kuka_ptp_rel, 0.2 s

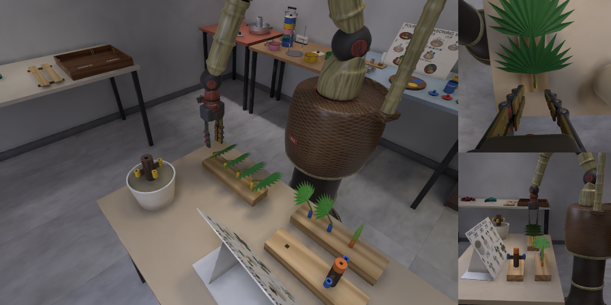R joints 17 25 40 95 0 20 -128, 509 -148 153, 0 0 -100, 94 34 0, 44. Torso joints 318. Camera 797 706 827, -30 -71 -64, -92 39 0

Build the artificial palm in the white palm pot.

PTP_REL {A1 -0.13, A2 4.27, A3 0.92, A4 -2.97, A5 -0.73, A6 -2.02, A7 0.54}
GRIP(34.4)
